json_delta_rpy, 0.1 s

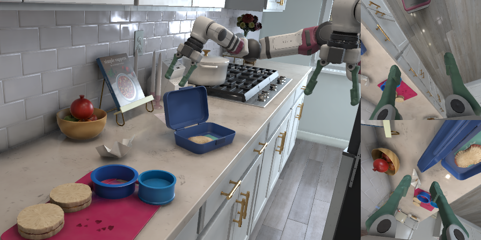R 481 -596 240, 41 -22 -89, -19 93 -31, 45. L 537 -42 315, 0 0 -100, 0 100 0, 100. Camera 1454 199 518, -75 -58 -33, -63 77 8

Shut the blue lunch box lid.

{"right": {"position": {"x": -5.9, "y": -5.1, "z": -3.8}, "rotation": {"roll": 2.7, "pitch": 0.3, "yaw": -4.4}}}
